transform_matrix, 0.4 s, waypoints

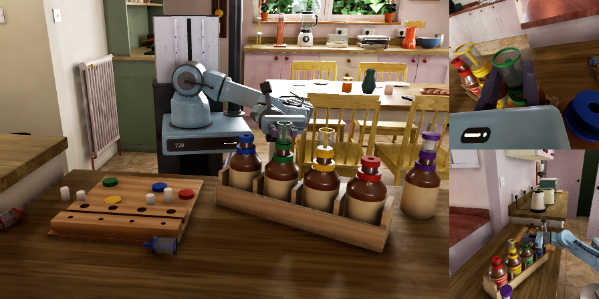R 650 168 200, 99 -14 2, -14 -99 -1, 32. Base. Camera 1453 -63 464, -93 13 -35, 13 99 1
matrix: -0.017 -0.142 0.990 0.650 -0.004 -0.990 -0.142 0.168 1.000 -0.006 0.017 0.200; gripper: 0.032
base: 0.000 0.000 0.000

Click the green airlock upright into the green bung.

matrix: 0.007 -0.139 0.990 0.651 0.011 -0.990 -0.139 0.168 1.000 0.012 -0.006 0.179; gripper: 0.022
